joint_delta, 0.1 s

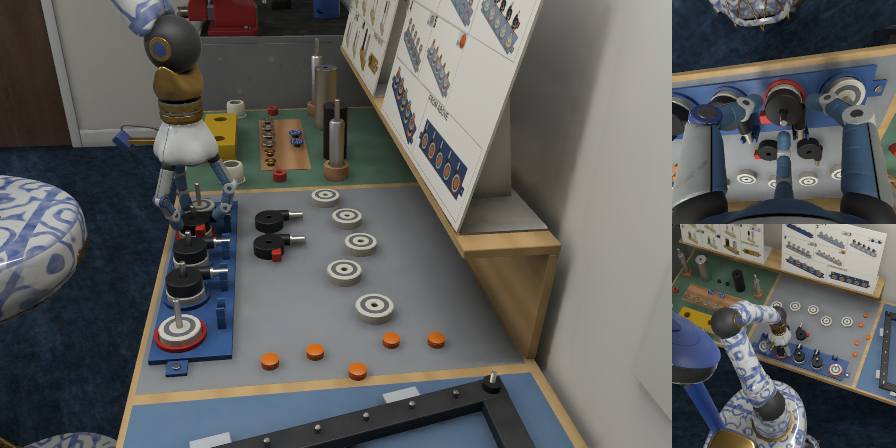R joints -66 31 -56 132 -137 -38 105, 381 97 53, 1 -1 -100, 60 80 0, 55, tips 0 -35 146, 31 18 147, -30 17 146. Torso joints 503. Base. Camera 490 -719 479, 12 86 -49, 99 -13 1

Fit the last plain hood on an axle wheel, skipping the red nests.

R512513489456484462510499t500501500i500500500m500500500
